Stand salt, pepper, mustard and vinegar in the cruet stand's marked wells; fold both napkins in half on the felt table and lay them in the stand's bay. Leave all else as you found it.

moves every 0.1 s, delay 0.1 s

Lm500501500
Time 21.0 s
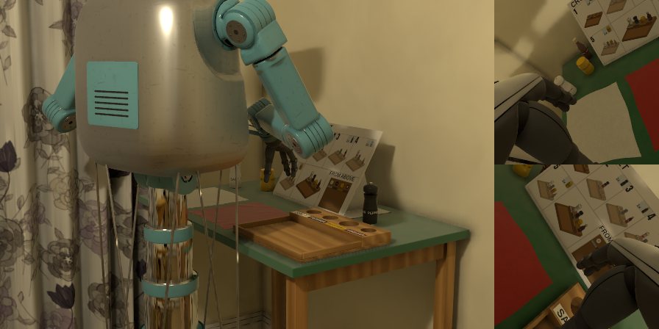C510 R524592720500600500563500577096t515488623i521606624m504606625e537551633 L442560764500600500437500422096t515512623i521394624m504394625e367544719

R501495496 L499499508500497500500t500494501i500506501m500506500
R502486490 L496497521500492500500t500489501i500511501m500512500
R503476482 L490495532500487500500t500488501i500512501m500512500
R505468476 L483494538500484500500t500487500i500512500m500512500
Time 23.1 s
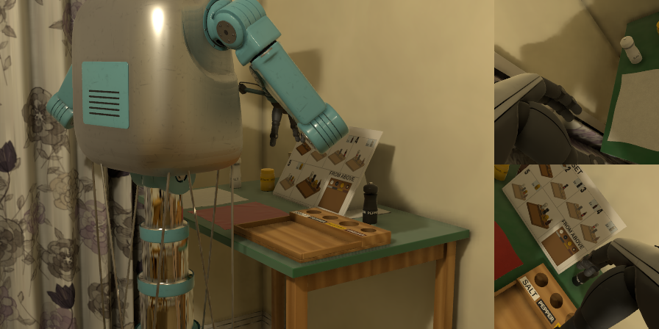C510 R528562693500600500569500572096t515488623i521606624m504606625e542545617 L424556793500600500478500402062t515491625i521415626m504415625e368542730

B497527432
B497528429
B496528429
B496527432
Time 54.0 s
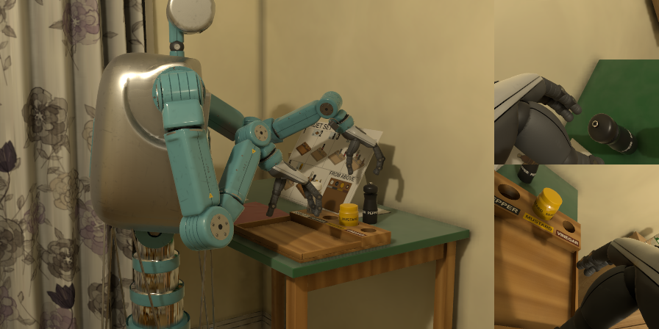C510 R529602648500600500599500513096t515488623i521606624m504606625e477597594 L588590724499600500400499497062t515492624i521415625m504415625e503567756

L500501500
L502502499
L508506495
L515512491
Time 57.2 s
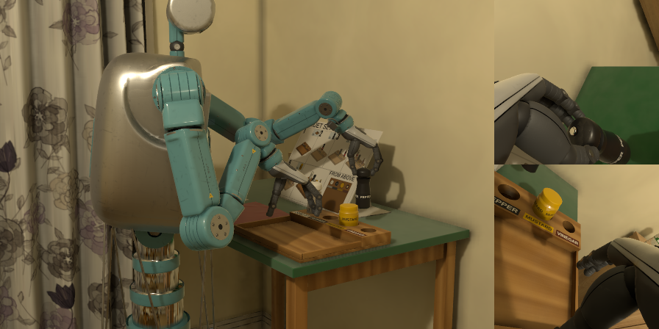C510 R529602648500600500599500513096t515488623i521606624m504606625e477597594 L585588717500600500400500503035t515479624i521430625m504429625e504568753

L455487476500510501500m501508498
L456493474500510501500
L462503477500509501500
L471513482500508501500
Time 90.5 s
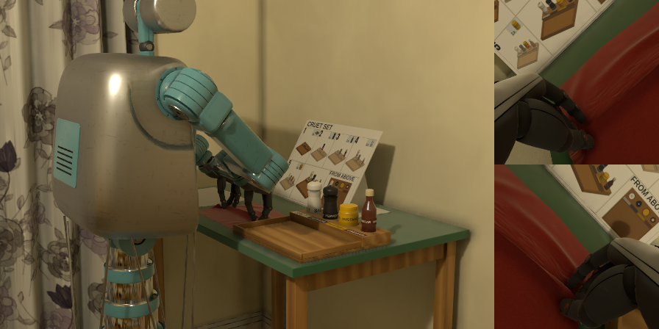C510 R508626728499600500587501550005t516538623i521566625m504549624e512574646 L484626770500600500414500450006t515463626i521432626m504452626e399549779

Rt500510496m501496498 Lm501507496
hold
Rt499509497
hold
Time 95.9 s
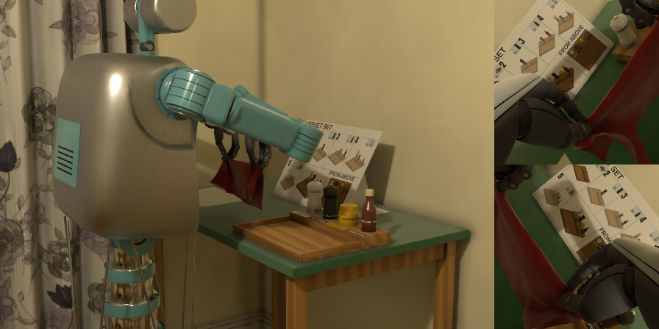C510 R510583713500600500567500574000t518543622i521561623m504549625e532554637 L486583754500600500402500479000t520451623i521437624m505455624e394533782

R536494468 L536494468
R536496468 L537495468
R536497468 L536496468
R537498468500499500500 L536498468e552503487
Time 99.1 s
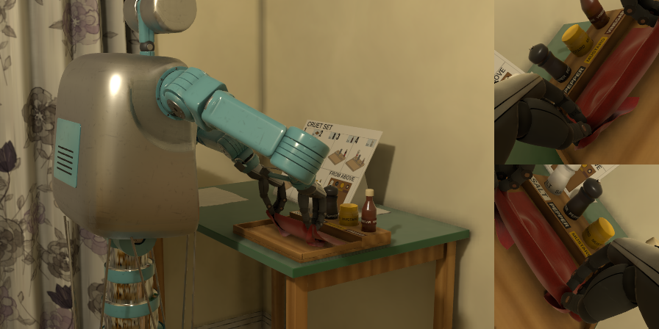C510 R540614653500600500566500575000t518543622i521561623m504549625e526552563 L516614694500600500403500478000t520451623i521437624m505455624e456560753

R478519486 L479519487
R485513491 L485514491
R493507496 L493507496
hold
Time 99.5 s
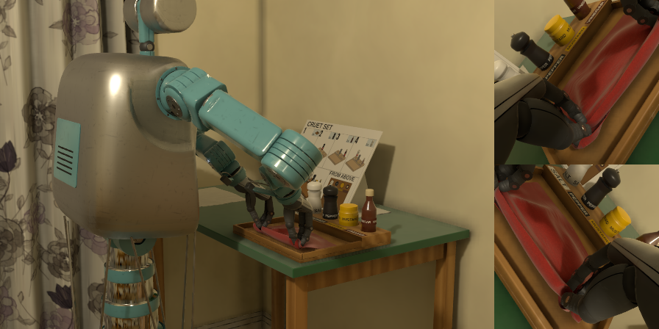C510 R532621648500600500566500575000t518543622i521561623m504549625e521553559 L507621689500600500403500478000t520451623i521437624m505455624e453566751

Rm501493497 L500500500
R500500500
L500500500
Rt498508497m500495497 Lt497491496i500504499m500503498
Rt498500500i500500501m500503499 Lt496501499i500502500m499494500
Rt497490502i500504502m500513500 Lt496515501i500498501m499483501
Rt497484502i500506502m500514500 Lt495522502i500496502m500479502
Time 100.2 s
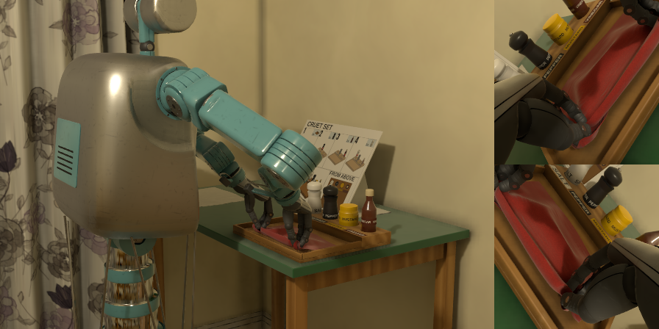C510 R531621648500600500566501575000t518542622i521561624m504551625e521554558 L507621689500600500403500478000t520452622i521437624m504453624e453566750

Ri500505501m500514501 Lt496522502m500482501
Rm500508500 Lt499511501m500492500
hold
Rm500501500
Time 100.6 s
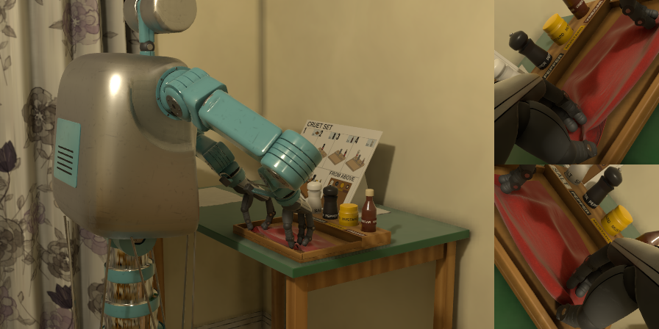C510 R531621648500600500566501575024t515527624i521567626m504567625e521554558 L507621689500600500403500478026t515473625i521433626m504433625e453566750

hold
hold
R500492500 L500487500t500497500i500503500m500502500
R500483500 L499473503t500495499i500504499m500501500
R500476500 L494464513500501500500t501489497i500507498m500503499e500480517
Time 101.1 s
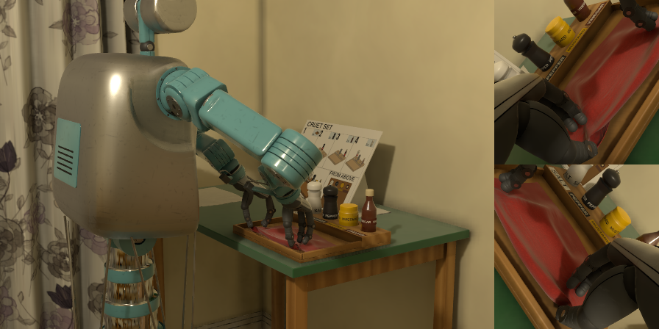C510 R531619648500600500566501575025t515527624i521567626m504567625e521553558 L507618689500600500403500478023t515472625i521435626m504434625e453566751

R500474500 L489462524t500499500i500500499m500502500
R500479500 L484469535500502500500i500498501
R500487500 L480479543500503500500i500497501
R500494500 L478483547500503500500e458477538
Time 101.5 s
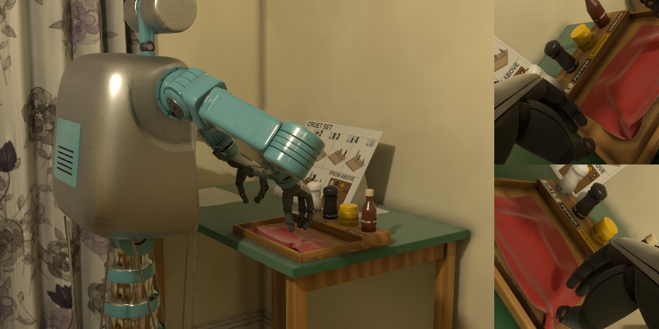C510 R532610647500600500566501575025t515527624i521567626m504567625e522549557 L502604701501600500402501480019t515469624i521436625m504436625e449557761

L479484547500502500500e454474535
L479486547500502501500
L478488548500503501500
L478490549500503500500
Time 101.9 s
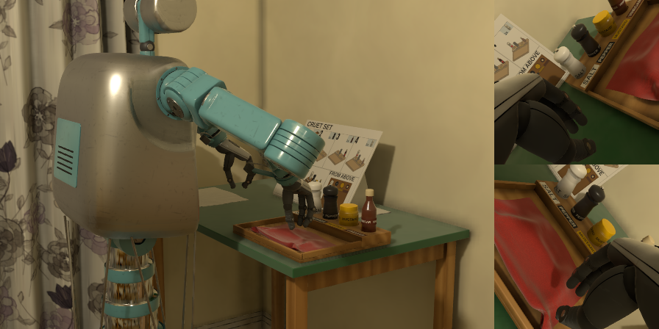C510 R531609647500600500566501575025t515527624i521567626m504567625e522548557 L493597721500600500401500484020t515470624i521436625m504436625e429547776

L478493549500503500500
L478496549500502500500
L478499549501502500500
L478502549501502500500
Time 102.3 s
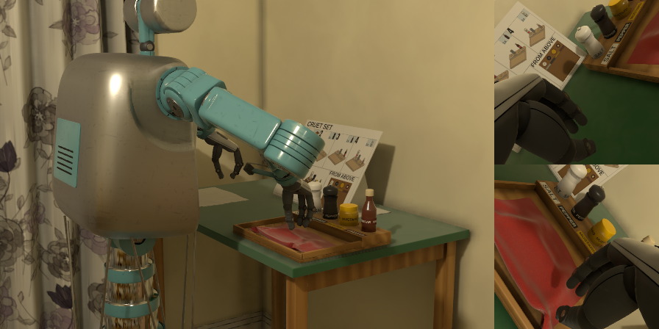C510 R531609647500600500566501575025t515527624i521567626m504567625e522548557 L484595742501600500401501488020t515470624i521436625m504436625e403538782

L478505549500503500500
L478508549500503500500
L478510549500502500500
L478512548500502500500
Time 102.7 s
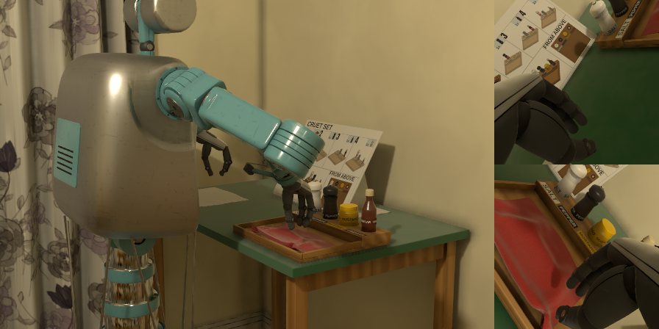C510 R531609647500600500566501575025t515527624i521567626m504567625e522548557 L475597763501600500400501492020t515470624i521436625m504436625e383532780

L478512547500503500500
L479512545501503500500
L482511541501502499500
L486508530500502500500
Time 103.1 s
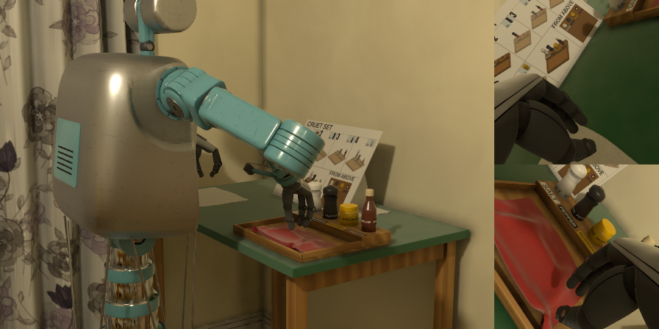C510 R531609647500600500566501575025t515527624i521567626m504567625e522548557 L466602783502600500400502495020t515470624i521436625m504436625e375529777

L491505519
L496502509
hold
hold
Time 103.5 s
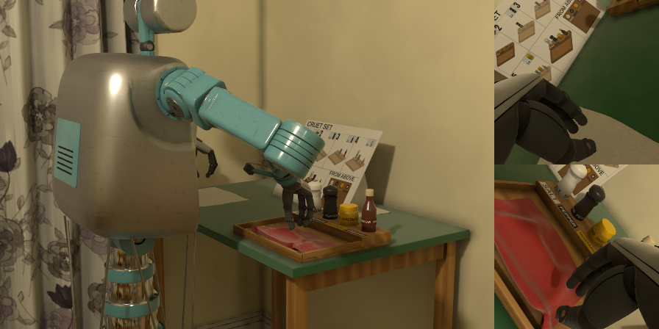C510 R531609647500600500566501575025t515527624i521567626m504567625e522548557 L463604790502600500400502497020t515470624i521436625m504436625e373528776

hold
L506510499
L512520499
L516529499500500501500
L518533499e527513509
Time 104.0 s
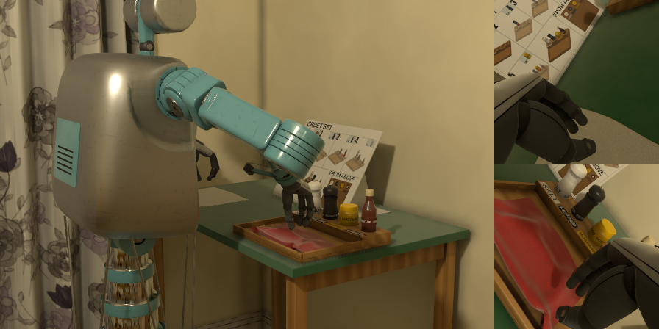C510 R531609647500600500566501575025t515527624i521567626m504567625e522548557 L465608790502600500400502497020t515470624i521436625m504436625e376530777

L516532499500500501500e527511508
L512526500501500501500
L505521500
L501516500
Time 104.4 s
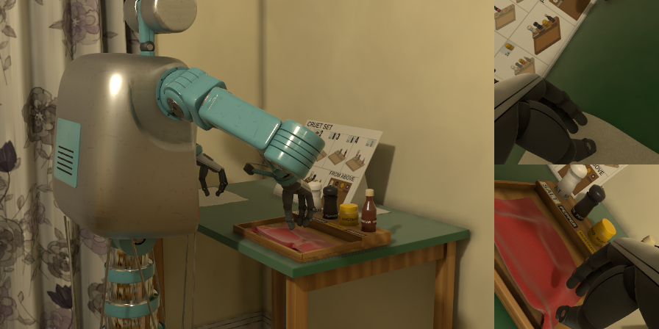C510 R531609648500600500566501575025t515527624i521567626m504567625e523548557 L472621789500600500400500497020t515470624i521436625m504436625e387536780

L500512500
L500509500
hold
L499504500
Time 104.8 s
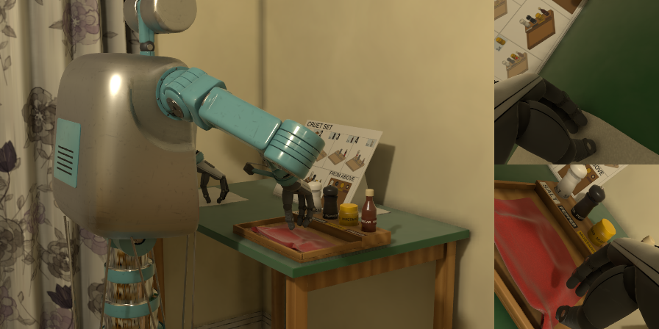C510 R531609647500600500566501575025t515527624i521567626m504567625e523548557 L472626789500600500400500497019t515470624i521437625m504436625e389538781

hold
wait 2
L506504489i500498501
L513503479
L517503472t501500500
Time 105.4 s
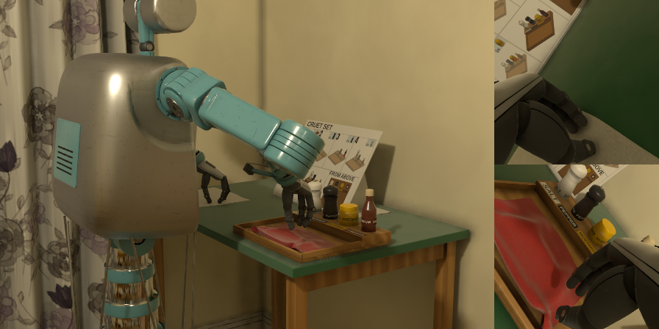C510 R531609647500600500566501575025t515527624i521567626m504567625e523548557 L474626787500600501400500496020t514471624i521437625m504436625e390538781

L518503471
L519503470i501496501
L519503470t502499500
L519503470i501495501
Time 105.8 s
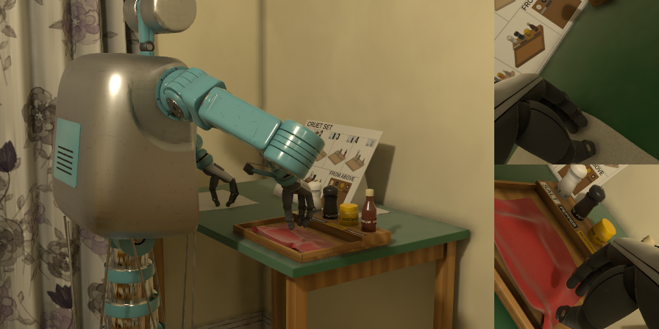C510 R531609647500600500566501575025t515527624i521567626m504567625e523548557 L482626775500600501400500497020t514471624i521438625m504436625e394541781

L519503470
L518503470t502499500i501495501
L518503470
L519503470i501495501
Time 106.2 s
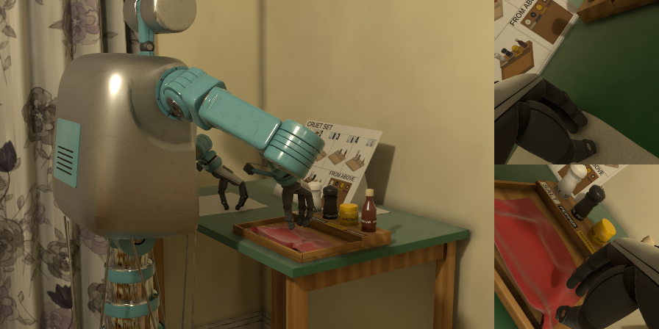C510 R531609647500600500566501575025t515527624i521567626m504567625e523548557 L489626763500600500400500496020t515471624i521437625m504436625e400547780

L519503470
L518503470i500495501e523511496
L518503471
L519503471
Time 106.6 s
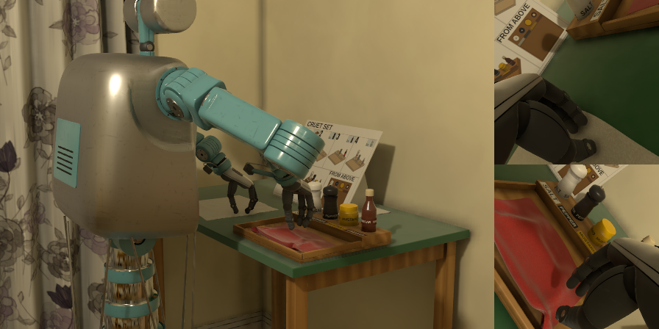C510 R531609647500600500566501575025t515527624i521567626m504567625e523548557 L497626751500600500400500496020t515471624i521436625m504436625e409552779

L519503470
L518503470
L518503471
L518503472
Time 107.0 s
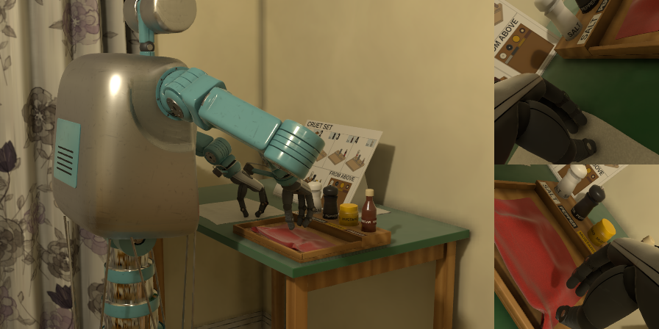C510 R531609647500600500566501575025t515527624i521567626m504567625e523548557 L505626739500600500400500496020t515470624i521435625m504436625e419557775

L517503474
L512503480
L507503487
Li501497501
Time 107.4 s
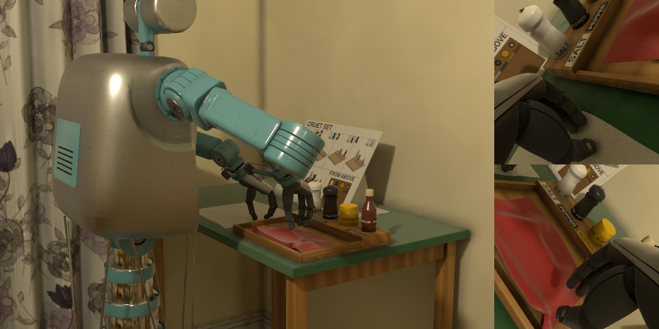C510 R531609647500600500566501575025t515527624i521567626m504567625e523548557 L511626730500600500400500496020t516470624i521435625m504436625e427561771

hold
L500503499t500500499
hold
R501499502t500497500i500503500m500502500 L499501499t500503499i501494501m500497500
R503491511500501500500t500493500i500508500m500507500 L498490500t499509500i501486501m500491500e500491504
R505482523500502500500i500507500 L496477504t499510501i500484501m500490500
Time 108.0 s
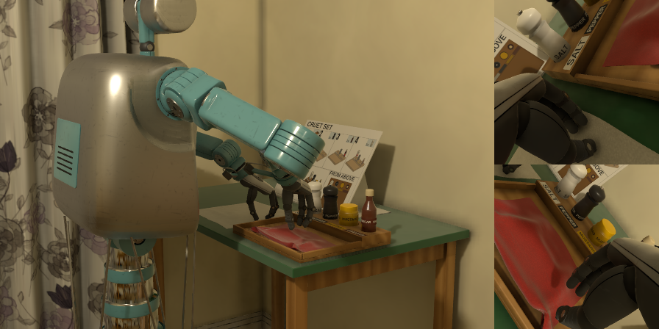C510 R531609648500600500566501575026t515526624i521567626m504567625e523548557 L511626729500600500400500496021t516471624i521435625m504435625e428562770

R505475536500504500500e520517537 L489469513500497500500i499493500m500493500
R501474545500505500500t500498500 L480471521500493500500i499501499
R494478549500505500500 L472477529500489501500i500504499
R487485551500506500500 L467483535500487501500
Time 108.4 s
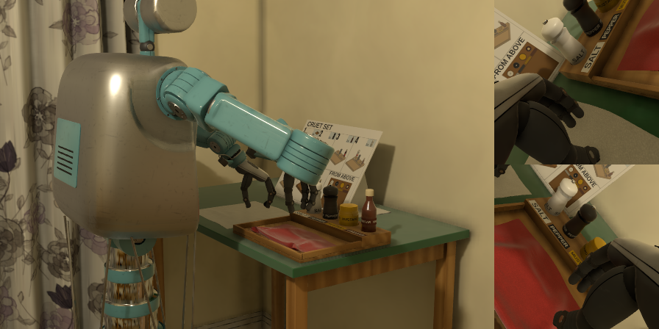C510 R533600662499600500570501571039t515520624i521574626m504574626e530555572 L507615734500600500400500492041t515480624i521423626m504426625e423555775

R480493550500508499500 L465487537500487500500
R475499549500508499500e500520570 L465488538500487500500i500501500e458479509
R471504547500507500500e493516566 L464487537500487501500
R469506546500507500500e487514563 L465487536500488501500
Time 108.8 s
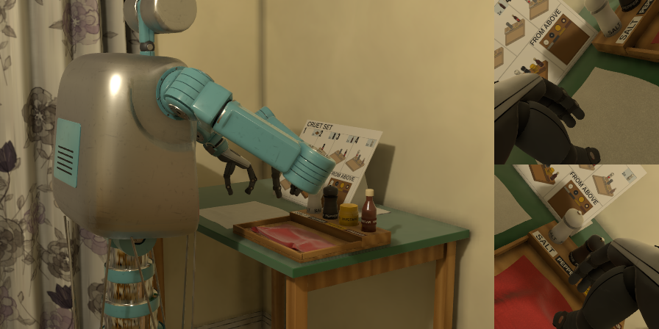C510 R526596683499600500577501564040t515520624i521574626m504574626e534565601 L492609750500600500404500473041t515481625i521425625m504425625e406548780

R468507546500506500500 L468489533500489500500
R469507546501506499500 L473490529500490500500
R469507546501506499500 L480493521500493501500
R469507545501506500500 L488495512500496500500
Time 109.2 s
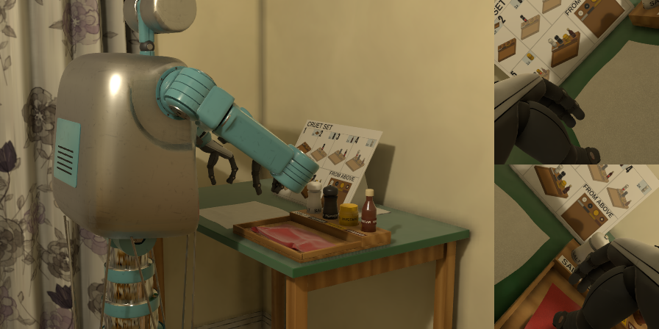C510 R513598703500600499583501556040t515520624i521574626m504574626e526570627 L479603764500600500410500457040t515481625i521426625m504425625e390539780

R472507541500505500500e473498544 L495498506500498500500
R476505535500505500500e479491537
R483503525501503500500e487490526
R489502516501502500500e494492516
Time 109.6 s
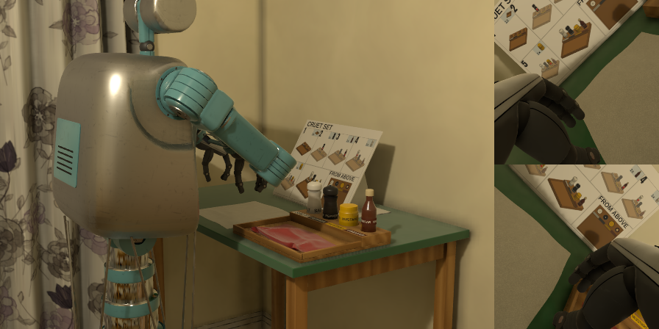C510 R501601720500600499587501549040t515520624i521574626m504574626e515570647 L476602767499600500411499454040t515481625i521426625m504425625e386537780

R495501507e498496507
hold
hold
hold
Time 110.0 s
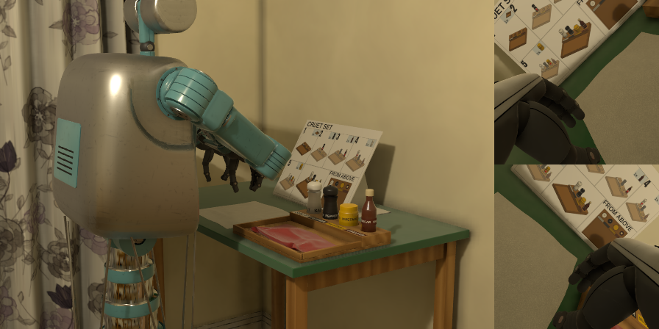C510 R498602725500600500588500547040t515520624i521574626m504574626e513567651 L476602767499600500411499454040t515481625i521426625m504425625e387537780

R506510503500499500500e505497498 L504510502500499500500
R512520507e509493498 L509520505500498500500
R518529510500498500500e511490498 L514529507500498500500
R521534511500498501500e507494497 L516534508500498500500
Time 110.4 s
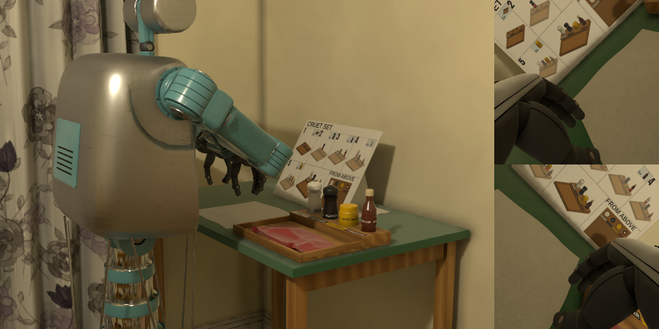C510 R501606726500600500588500548040t515520624i521574626m504574626e515566651 L478606768499600500412499452040t515481625i521426625m504425625e389540780

R521533510500498501500e502501496 L515534508500497500500
R517530508500498500500e498506497 L512530507
R510526505501498500500e496507498 L507525504500499499500
R504522503501499500500 L503521502
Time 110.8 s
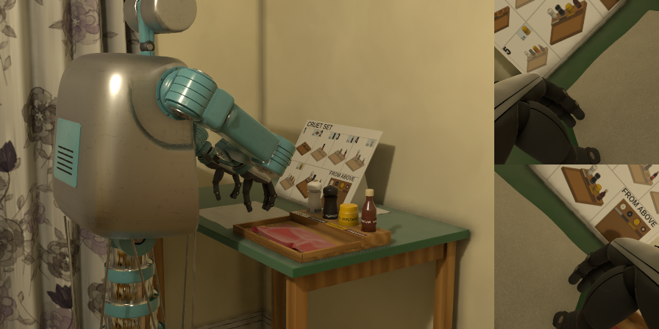C510 R509620730499600499586501550040t515520624i521574626m504574626e516566650 L484620771499600500414499449040t515481625i521426625m504425625e397547780

R501516501 L500515500
R500511500e495508498 L499510500
R500506499m500501500e496506498
Re498504498
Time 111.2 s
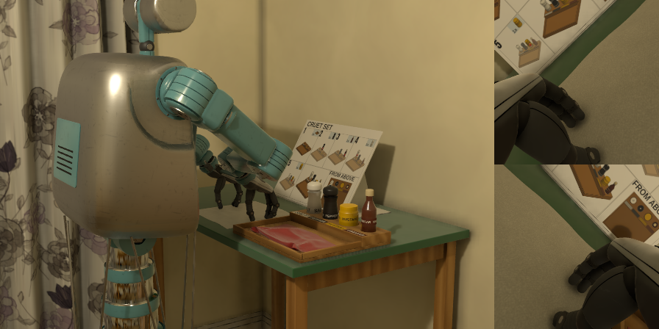C510 R510626731500600500586500551039t515519624i521573625m504573625e514568649 L485626772500600500414500449040t515481624i521426625m504426625e398550779

hold
Ri500501500 Lt501500500
hold
Rm501502501 Li500499500
Ri500501500
Lt501499500
Rt500502500i500498500m500499500 Lt501497500i500502500m500502500
Rt500504500i500496500m500496500 Lt501495500i500504500m500504500
R500504499
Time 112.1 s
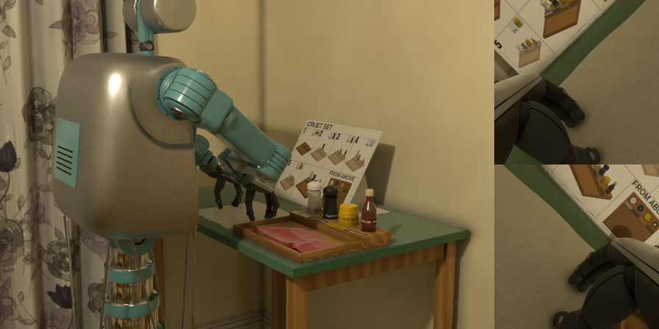C510 R510626731500600501586500551039t515520624i521574625m504573625e514569649 L485626772500600500414500449040t515481624i521426625m504427625e398550779

Rt500505500i500496500m500496500 Li500504500m500504500
Rt500505500i500495500m500496500 Lt500494500i500505500m500504500
Rt500505500m500496500 Lm500504500
Rt500505500i500495500m500496500 Lt500494500i500505500m500504500
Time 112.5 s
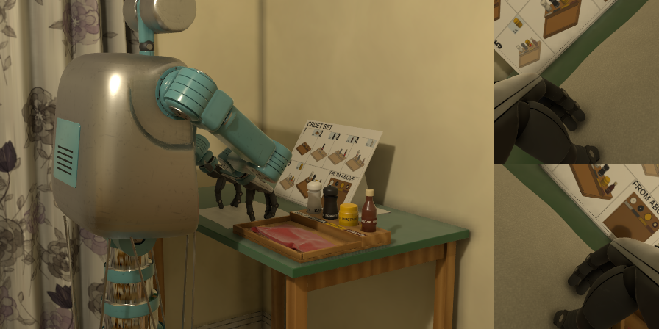C510 R510626731500600501586500551033t515522625i521571626m504568625e514569649 L485626772500600500414500449034t515479625i521429626m504432625e398550779

Rt500506500i500494500m500496501 Lt500493500i500506500m500504501
Ri500494500m500496501 Li500506500m500504501
R500505499t500506499i500498499m500495500 Lt500493499i500502499m500505500
Rt500506499m500494499 Lt500493499m500506499
